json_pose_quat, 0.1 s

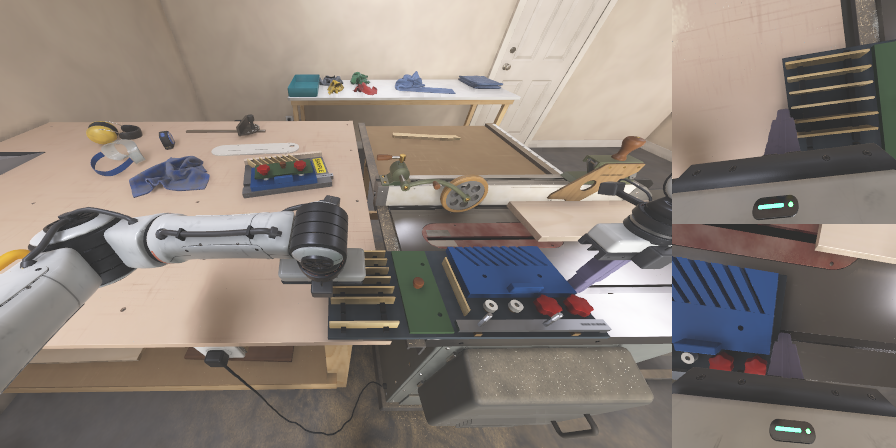R 409 -518 944, 0 -2 -100, 0 -100 2, 0. L 406 24 943, 30 3 -95, 1 -100 -3, 0. Base. Head 0 44. Camera 153 -1 1375, 72 0 -69, 0 -100 0
{"right": {"position": [0.409, -0.518, 0.944], "rotation": [0.009, 1.000, -0.002, -0.002], "gripper": 0.000}, "left": {"position": [0.406, 0.024, 0.943], "rotation": [0.014, -0.988, -0.003, -0.153], "gripper": 0.000}, "base": [0.000, 0.000, 0.000], "head": [-0.001, 0.767]}

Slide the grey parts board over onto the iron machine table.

{"right": {"position": [0.404, -0.534, 0.949], "rotation": [0.001, 1.000, 0.002, -0.003]}, "left": {"position": [0.398, -0.003, 0.948], "rotation": [0.000, -0.988, -0.002, -0.156]}, "head": [0.001, 0.767]}
